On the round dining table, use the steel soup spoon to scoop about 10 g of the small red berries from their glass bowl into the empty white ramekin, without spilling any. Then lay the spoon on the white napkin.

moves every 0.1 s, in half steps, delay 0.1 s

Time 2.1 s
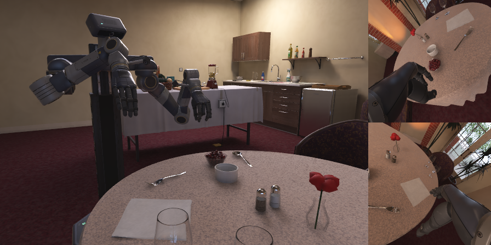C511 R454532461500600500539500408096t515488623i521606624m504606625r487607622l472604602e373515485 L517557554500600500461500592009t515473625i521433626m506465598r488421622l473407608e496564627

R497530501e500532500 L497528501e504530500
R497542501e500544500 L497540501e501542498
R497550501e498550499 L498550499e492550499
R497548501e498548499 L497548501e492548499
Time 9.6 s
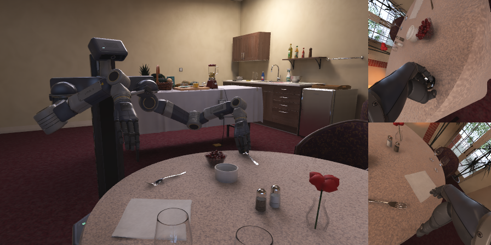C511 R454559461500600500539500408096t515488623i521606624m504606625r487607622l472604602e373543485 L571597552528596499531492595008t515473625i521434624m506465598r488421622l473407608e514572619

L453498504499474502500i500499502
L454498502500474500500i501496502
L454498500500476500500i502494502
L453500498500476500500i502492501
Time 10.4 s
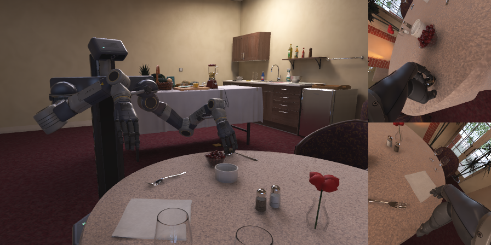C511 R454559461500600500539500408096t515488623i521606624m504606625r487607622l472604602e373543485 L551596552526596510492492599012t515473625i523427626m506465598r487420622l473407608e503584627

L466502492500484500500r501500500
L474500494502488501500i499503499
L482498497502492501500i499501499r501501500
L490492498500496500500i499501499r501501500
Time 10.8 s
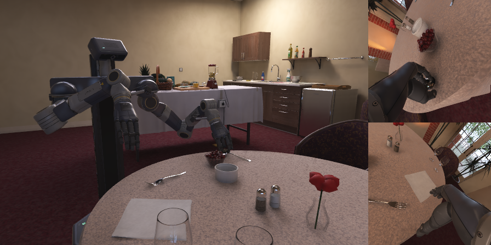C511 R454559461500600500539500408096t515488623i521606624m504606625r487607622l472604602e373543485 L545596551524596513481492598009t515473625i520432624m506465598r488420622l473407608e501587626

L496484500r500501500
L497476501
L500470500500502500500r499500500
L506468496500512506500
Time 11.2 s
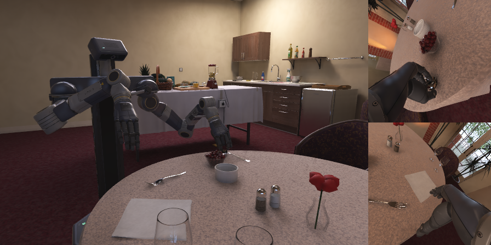C511 R454559461500600500539500408096t515488623i521606624m504606625r487607622l472604602e373543485 L544593551524596513480492598009t515473625i520432623m506465598r488421622l473407608e502586626

L511468489500524511500
L518474484499530513500
L522482479498532514500
L520490478497532516500
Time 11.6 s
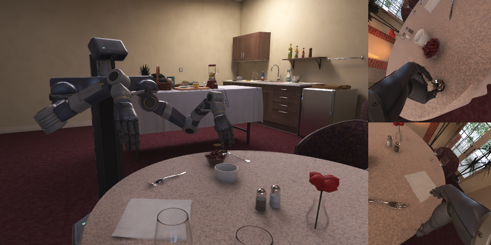C511 R454559461500600500539500408096t515488623i521606624m504606625r487607622l472604602e373543485 L547587548517598509499491600009t515473625i520432623m506465598r487421622l473407608e508580623

L519496480497532516500e527468472
L519498482496532514500e528466470
L519498480496532514500
L519498480498532514500
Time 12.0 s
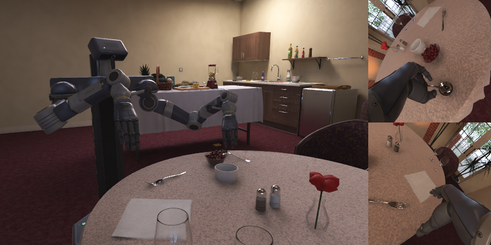C511 R454559461500600500539500408096t515488623i521606624m504606625r487607622l472604602e373543485 L552587543507600504524495597009t515473625i520432623m506465598r487421622l473407608e515573617

L519498480498532514500
L519498480498532514500
L519498482498532514500
L515498485497526512500
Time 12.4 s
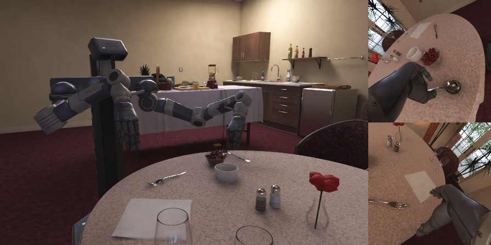C511 R454559461500600500539500408096t515488623i521606624m504606625r487607622l472604602e373543485 L556587538496600502548500588009t515473625i520432623m506465598r487421622l473407608e520565606

L509498489499518508500
hold
L500498500500502500500
hold
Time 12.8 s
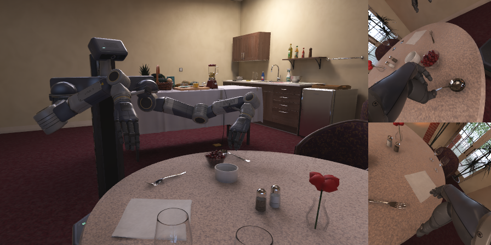C511 R454559461500600500539500408096t515488623i521606624m504606625r487607622l472604602e373543485 L558587536490600502558504582009t515473625i520432623m506465598r487421622l473407608e522558597

hold
L502518501501512498500
L507538499500524500500
L505540498500522500500
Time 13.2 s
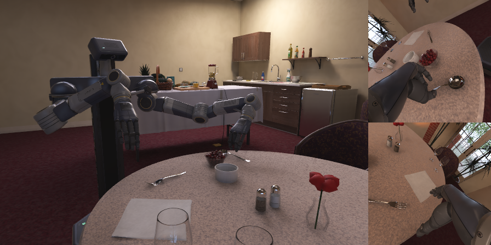C511 R454559461500600500539500408096t515488623i521606624m504606625r487607622l472604602e373543485 L559590536491600503563504578009t515473625i520432623m506465598r487421622l473407608e522557595

L500530500500514500500
L497522501
L497516501501502498500
L497510501
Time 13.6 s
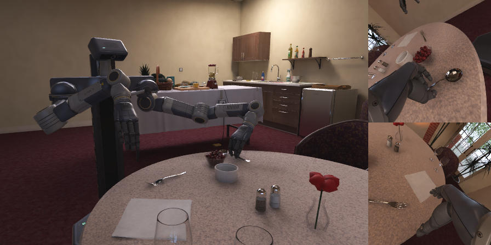C511 R454559461500600500539500408096t515488623i521606624m504606625r487607622l472604602e373543485 L560597535491599504570504572009t515473625i520432623m506465598r487421622l473407608e522556590

L497504501
hold
hold
hold
Lt501482498i502508501
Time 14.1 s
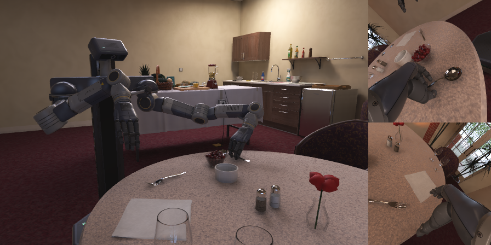C511 R454559461500600500539500408096t515488623i521606624m504606625r487607622l472604602e373543485 L560598535491600504570503572009t515473625i520432623m506465598r487421622l473407608e522557590

Lt503471492i502513497
Lt503473491i501514496
Lt502479491i499514494
Lt502471484i499514494
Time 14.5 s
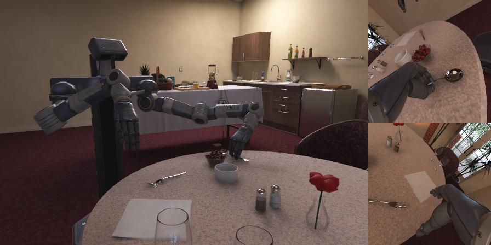C511 R454559461500600500539500408096t515488623i521606624m504606625r487607622l472604602e373543485 L560598535491600504570503572000t519454621i522442622m506464599r487421622l473407608e522557590

Lt502470481i499514493m500502499
Lt500481490i499513495m500503498
Lt500491495i498513495m499505497
Lt501494497i498513495m499506497
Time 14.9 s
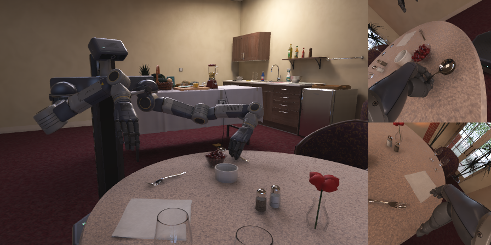C511 R454559461500600500539500408096t515488623i521606624m504606625r487607622l472604602e373543485 L560598535491600504570503572000t518447619i522441623m505464599r487421622l473407608e522557590

Lt501494497i498514495m499506497
Li499514495m501501499
Lt501492496i499514494m501499499
Li499515494m501498500
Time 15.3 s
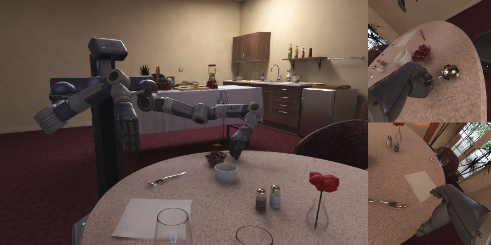C511 R454559461500600500539500408096t515488623i521606624m504606625r487607622l472604602e373543485 L560598535491600504570503572000t518451620i522443623m505467598r487421622l473407608e522557590

Li498515493
hold
Lm500499500
Lm500498500
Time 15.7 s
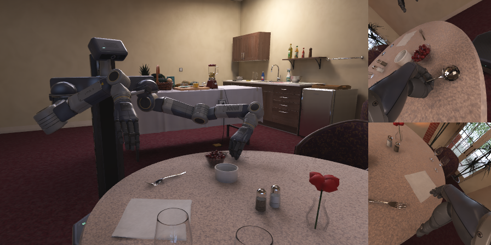C511 R454559461500600500539500408096t515488623i521606624m504606625r487607622l472604602e373543485 L560598535491600504570503572000t518450620i522443623m506466598r487421622l473407608e522557590

L497492501
L497484501m500497501
L496474500
L495468502m500498502
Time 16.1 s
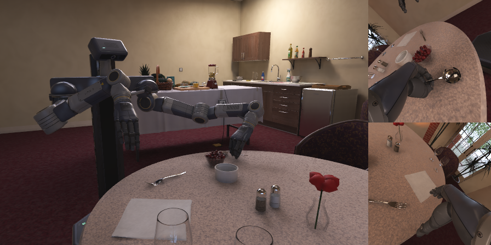C511 R454559461500600500539500408096t515488623i521606624m504606625r487607622l472604602e373543485 L560596535491600504570503572000t518450620i522443623m505465598r487421622l473407608e522557590

L497468503
L497470501m501499502
L497470501m501500502
L497472501
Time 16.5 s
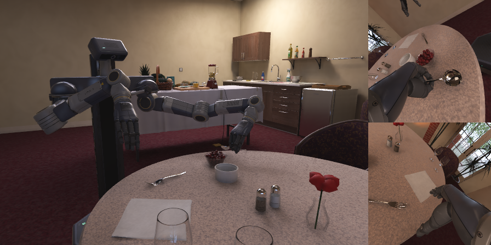C511 R454559461500600500539500408096t515488623i521606624m504606625r487607622l472604602e373543485 L560589535491600504570503572000t518450620i522443623m506465598r487421622l473407608e523554590

L496484500m500500501
L496494500
Lm499500500
Lm498499499
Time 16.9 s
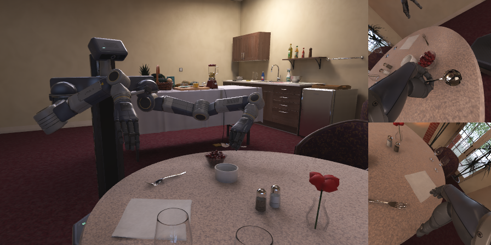C511 R454559461500600500539500408096t515488623i521606624m504606625r487607622l472604602e373543485 L560587535491600504570503572000t518450620i522443623m506465599r487421622l473407608e523552589

hold
Lm499498498r500511500l497500500
Lm501499499r499514498
Lm502499500r499516496l498499500
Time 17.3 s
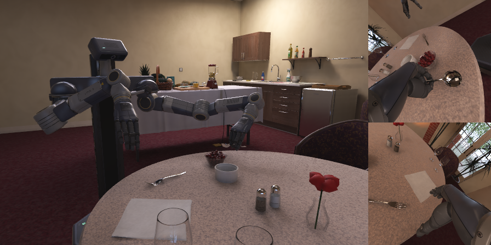C511 R454559461500600500539500408096t515488623i521606624m504606625r487607622l472604602e373543485 L560587535491600504570503572000t517450620i522443623m504464597r487427622l471408608e523552589

Lm502500501r501516495l499497499
Lm502501502r501515494
Lm502501504r502514493l500499500
Lm501500504r502514492
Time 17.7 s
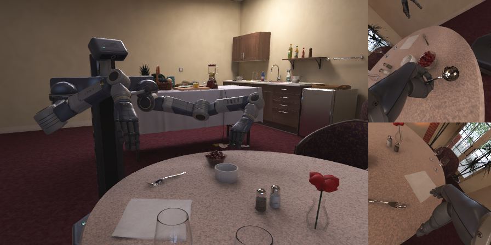C511 R454559461500600500539500408096t515488623i521606624m504606625r487607622l472604602e373543485 L560587535491600504570503572000t519450620i522443623m506466597r487445616l470406608e523552589

Lm499497505r502513491l501501500
Lm498494505r502513491l501502500
Lm498491506r501513491l501503501
Lm498491505r501512491l501505501
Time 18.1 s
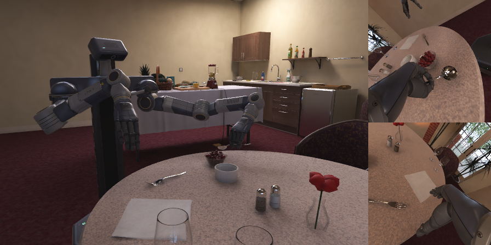C511 R454559461500600500539500408096t515488623i521606624m504606625r487607622l472604602e373543485 L560587535491600504570503572000t519451620i522443623m506469596r489453612l471408608e523552589

Ll501505501
Lm499491507r501509492
Lm501491511l501504500
Lm502491512
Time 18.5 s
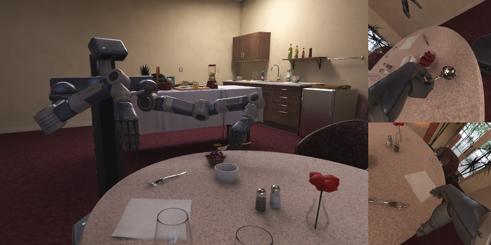C511 R454559461500600500539500408096t515488623i521606624m504606625r487607622l472604602e373543485 L560587535491600504570503572000t518451620i521443623m503467593r489456610l472414609e523552589

Lm502491512
Lm501490512
hold
hold
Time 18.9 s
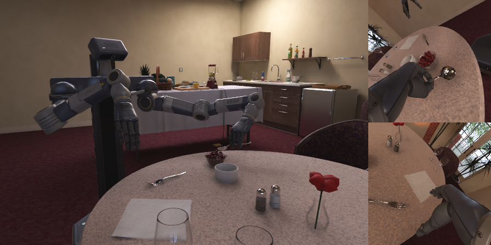C511 R454559461500600500539500408096t515488623i521606624m504606625r487607622l472604602e373543485 L560587535491600504570503572000t520451620i521443623m507467595r489456610l472417609e523552589

hold
R497496501 L497494501e502486501
R497488501e500490500 L497486501e500480500
R496476500e500480500 L497476503e499476497
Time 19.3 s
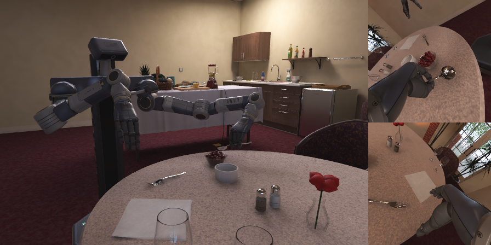C511 R454559461500600500539500408096t515488623i521606624m504606625r487607622l472604602e373542485 L560586535491600504570503572000t521450620i521443623m508467595r489456610l472417609e523551590

R496468500e500470500 L495466502e500470496
R497460501e502462501 L497458501e500460496
R497452501e504458502 L497450501e500456494
R497454501e504460502 L497454501e500458494
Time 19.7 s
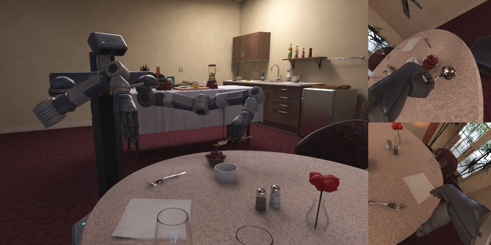C511 R454551461500600500539500408096t515488623i521606624m504606625r487607622l472604602e373536485 L560578535491600504570503572000t521450620i521443623m508467595r489456610l472417609e523545590

R497462501e504468502 L496464500e500466496
R497470501e502472501 L496470500e500470496
R497470501e502472501 L497468501e499468493
R497468503e502468501 L497466503e500466496
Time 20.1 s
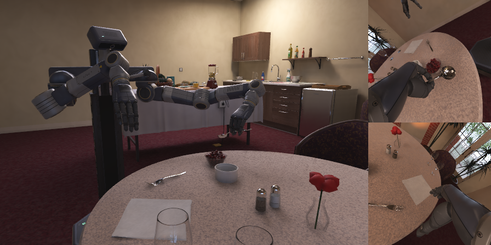C511 R454543461500600500539500408096t515488623i521606624m504606625r487607622l472604602e373528485 L560570535491600504570503572000t521450620i521443623m508467595r489456610l472417609e523537590

R497466503e502466501 L495464502e500464496
R497460501e502462501 L497460503e500460496
R497460501e502462501 L497458501e498458495
R497458501e502460501 L497458501e498458495
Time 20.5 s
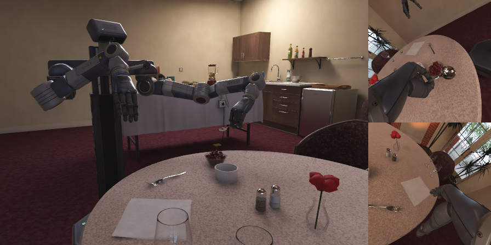C511 R454535461500600500539500408096t515488623i521606624m504606625r487607622l472604602e373520485 L560562535491600504570503572000t521450620i521443623m508467595r489456610l472417609e523529590

R497460501e502460501 L496460500e500458496
R497458501e502460501 L496458500e500458496
R497464503e502464501 L497462503e500462496
R497462503e502464501 L497460503e500460496
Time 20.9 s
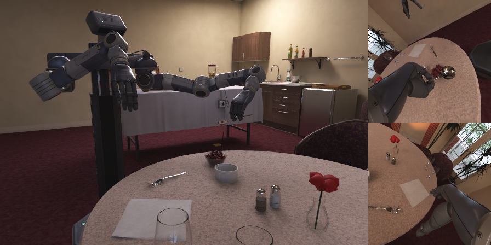C511 R454526461500600500539500408096t515488623i521606624m504606625r487607622l472604602e373511485 L560554535491600504570503572000t521450620i521443623m508467595r489456610l472417609e523520590

R497460501e502462501 L496458500e500458496
R497460501e502462501 L496460500e500460496
R497462501e502464501 L497462501e499462493
R497466501e502466501 L497464503e499464493
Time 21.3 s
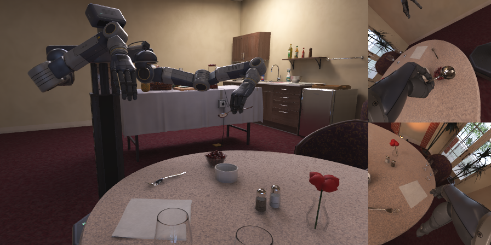C511 R454518461500600500539500408096t515488623i521606624m504606625r487607622l472604602e373503485 L560545535491600504570503572000t521450620i521443623m508467595r489456610l472417609e523512590

R497460501e502462501 L495458502e500460496
R496460500e502462501 L495458502e500458496
R495458502e502460501 L497456501e498454495
R497460503e500460500 L497458501e499456493
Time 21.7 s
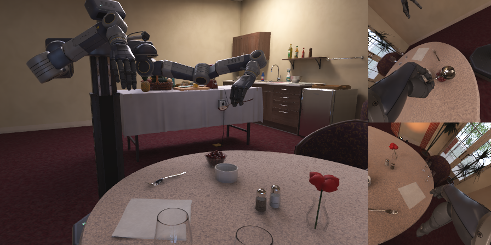C511 R454509461500600500539500408096t515488623i521606624m504606625r487607622l472604602e373495485 L560537535491600504570503572000t521450620i521443623m508467595r489456610l472417609e523504590

R497466501e500464500 L496466500e500462496
R497474501e500472500 L495476502e499470497
R497486501e500484500 L497484503e500480496
hold
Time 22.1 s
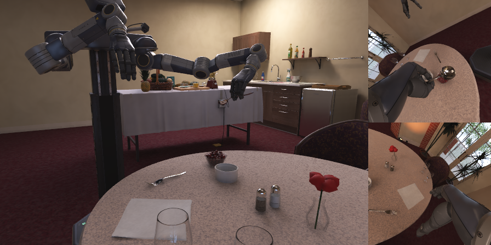C511 R454503461500600500539500408096t515488623i521606624m504606625r487607622l472604602e373487485 L560530535491600504570503572000t521450620i521443623m508467595r489456610l472417609e523496590

hold
L496496500
hold
hold
hold
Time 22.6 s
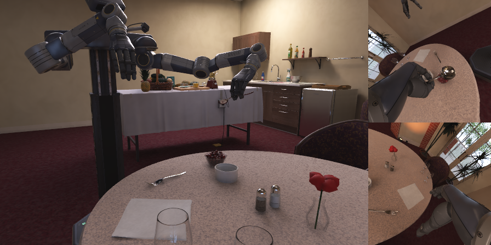C511 R454503461500600500539500408096t515488623i521606624m504606625r487607622l472604602e373486485 L560530535491600504570503572000t521450620i521443623m508467595r489456610l472417609e523495590

L491496501500494496500
L486498496500486489500
L480498496503480484500
L476498494503474477500
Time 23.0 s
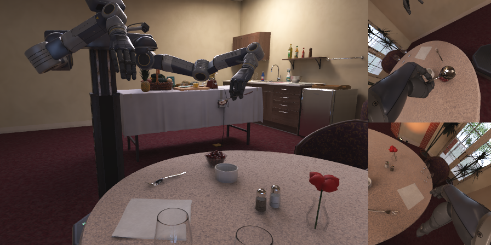C511 R455503461500600500539500408096t515488623i521606624m504606625r487607622l472604602e373486485 L559530535497600504565499576000t521450620i521443623m508467595r489456610l472417609e523499594

L473498493501472477500
L473498493501472477500
L475500492503472477500
L476502490503472477500
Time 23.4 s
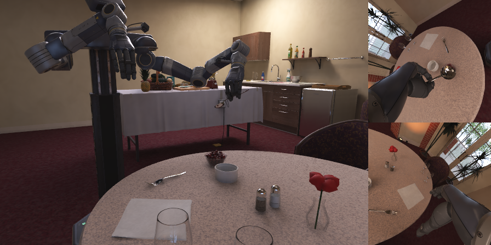C511 R454503461500600500539500408096t515488623i521606624m504606625r487607622l472604602e373486485 L554531533514599507546487588000t521450620i521443623m508467595r489456610l472417609e520508605

L476502490502472475500
L475502492502472475500
L477502493503472477500e494508515
L477504493503472477500
